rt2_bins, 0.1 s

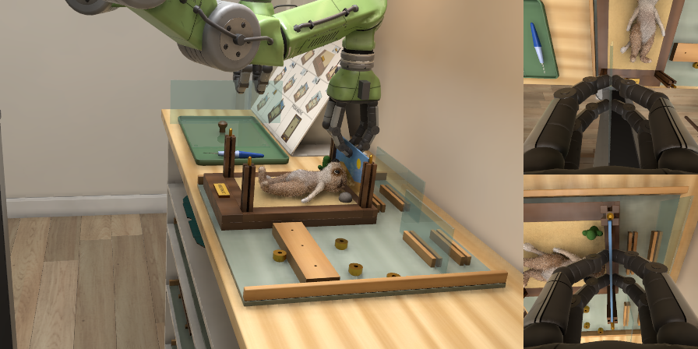R 557 28 113, 2 0 -100, 100 0 2, 0, tips 18 -6 146, 18 6 146, -18 6 146, -18 -6 146. L 372 75 216, 0 0 -100, 1 -100 0, 0, tips 19 6 146, 18 -6 146, -18 -6 146, -18 6 146. Base. Camera 108 -1015 455, 25 91 -34, 97 -24 7

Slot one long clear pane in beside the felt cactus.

0 128 128 127 128 128 128 255 128 128 128 128 128 128 128 128 128 128 128 128 128 128 128 128 128 128 255 128 128 128 128 128 128 128 128 128 128 128 128 128 128 128
